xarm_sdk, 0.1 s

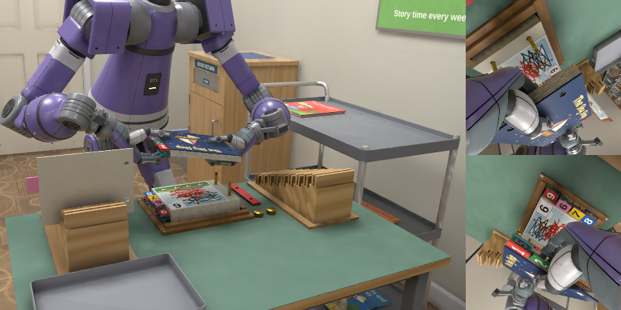R 347 -155 197, 34 93 11, 4 10 -99, 21, tips 15 31 123, 22 69 126, 4 66 125, -12 67 121. L 371 -41 173, -17 -93 32, 6 31 95, 12, tips 16 -35 124, 21 -62 125, 4 -62 124, -12 -60 122. Base. Camera 1276 -798 538, -70 65 -31, 67 74 4
right.set_servo_cartesian([346.8, -154.7, 196.6, -83.5, -0.2, -20.2])
right.set_gripper_position(190)
right.move_thumb(15.2, 31.2, 123.5)
right.move_index(21.6, 68.8, 125.9)
right.move_middle(3.8, 66.4, 124.5)
right.move_ring(-12.4, 67.0, 121.1)
left.set_servo_cartesian([371.5, -40.5, 173.3, 71.4, 0.0, -10.3])
left.set_gripper_position(109)
left.move_thumb(16.1, -34.8, 123.5)
left.move_index(21.2, -62.3, 124.7)
left.move_middle(3.9, -61.7, 124.4)
left.move_ring(-12.3, -60.3, 121.7)
base.move(0.0, 0.0, 0.0)

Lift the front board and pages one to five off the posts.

right.set_servo_cartesian([338.9, -182.4, 197.7, -83.3, 0.0, -20.4])
right.set_gripper_position(182)
right.move_thumb(15.4, 31.3, 123.5)
right.move_index(21.7, 68.5, 126.0)
right.move_middle(3.8, 65.2, 123.9)
right.move_ring(-12.5, 67.4, 121.1)
left.set_servo_cartesian([371.5, -40.7, 174.0, 71.3, 0.0, -10.3])
left.set_gripper_position(0)
left.move_thumb(17.1, -61.5, 111.6)
left.move_index(20.2, -46.4, 118.8)
left.move_middle(4.3, -53.8, 121.4)
left.move_ring(-12.4, -54.9, 119.5)
base.move(0.0, 0.1, 0.0)
